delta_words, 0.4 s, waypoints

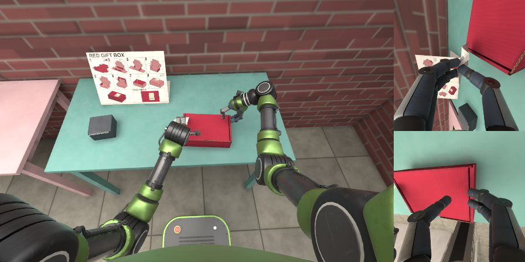R 161 777 530, -28 96 1, 96 28 -4, 30, tips 0 -24 146, 12 23 147, -12 23 146. L -72 733 474, -2 49 87, 0 87 -49, 0, tips 0 6 144, 12 -7 146, -12 -6 146. Base. Camera 906, 0 86 50, 100 0 0

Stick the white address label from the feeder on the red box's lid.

R left 1 down 1 open 1t500500500i500500499m500501500 L right 110 up 4 away 10 tipnear 1 cw 1t500494498i500506497m500505497 B500501500
